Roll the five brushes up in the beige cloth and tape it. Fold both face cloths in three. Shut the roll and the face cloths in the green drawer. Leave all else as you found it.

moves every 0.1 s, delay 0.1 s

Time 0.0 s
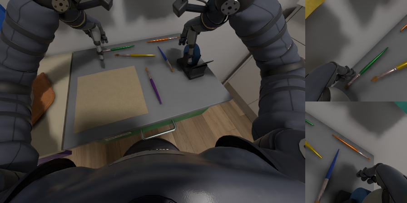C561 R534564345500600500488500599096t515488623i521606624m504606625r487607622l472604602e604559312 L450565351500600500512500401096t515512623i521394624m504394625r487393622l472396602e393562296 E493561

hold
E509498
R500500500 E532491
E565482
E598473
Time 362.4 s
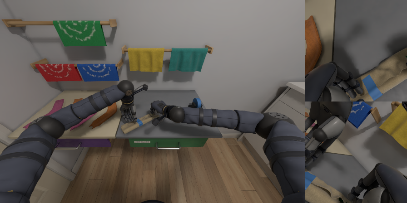C539 R502615367477590536451457576000t510545622i521550625m506544570r490541562l479540556e600568303 L473614351524590463548456424008t515465624i521442625m504441625r488441622l472439609e407575306 E500539

Rm500500499e498501501
R500499501i499498499
hold
hold
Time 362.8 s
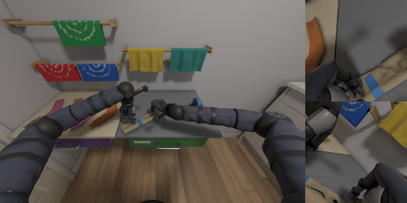C539 R502615369477590536451457576000t510545622i521549625m506544569r490541561l479540555e599568303 L473614350523591465549458424008t515465624i521442625m504441625r488441622l472439609e406575306 E500539

R501501500 L500501500
R501503501 L500502500
R502506502i500498500 L500503500
R503508503 L500504500
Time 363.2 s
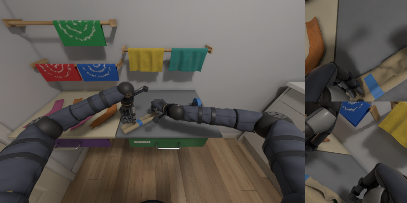C539 R502615369477590537451457576000t510545622i520550625m506544568r490541561l479540555e599569303 L473615350523591464549458424008t515465624i521442625m504441625r488441622l472439609e406575305 E500539

R505509503 L501506499
R505509503t502500500i500501500 L501506499
R504509503t502499500i500502501m500500502r500500501l500500501 L500506499
R503508503m500500503r500500502l500500502 L500505500e499498500
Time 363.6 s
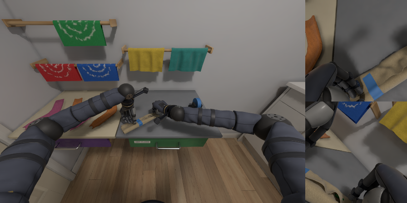C539 R504619371477590537451457576000t510544623i520548625m506544569r490541561l479540555e600571302 L473617350523591464549458424008t515465624i521442625m504441625r488441622l472439609e406577305 E500539

R502506502t502501499i500501500m500500503r500500503l500500502 L500504500
R501505501t502502499i500498499m500500501r500500501l501500501 L500502500
R500504500m500500498r500500499l501500499 L500502499
R500503500t502502500r500500498e500500500
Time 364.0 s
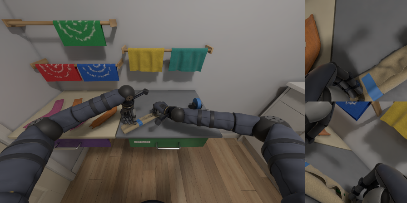C539 R505622372477590537451457576000t511544622i521550625m506544571r490541563l479540557e600573302 L473619350523591464549458424008t515465624i521442625m504441625r488441622l472439609e406576305 E500539

Rm500500498r500500498l500500498e500499500 L500501500
R500501500 L500501500
Rm500500499
hold
